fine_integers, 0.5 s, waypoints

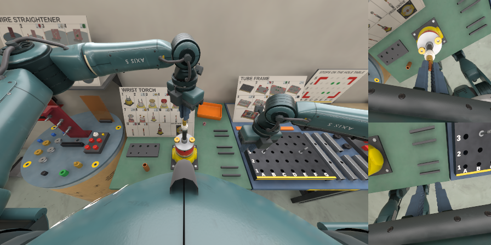R 344 -244 221, 1 1 -100, 5 -100 -1, 22. L 415 -2 330, 0 0 -100, -71 -70 0, 7. Base. Head 0 49. Camera 108 0 643, 66 0 -75, 0 -100 0
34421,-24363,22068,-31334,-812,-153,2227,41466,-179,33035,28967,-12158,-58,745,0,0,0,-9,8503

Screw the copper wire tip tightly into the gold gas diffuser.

34416,-24360,22069,-31335,-812,-154,2227,41435,-175,32400,29019,-12032,-71,0,1,3,0,-20,8486
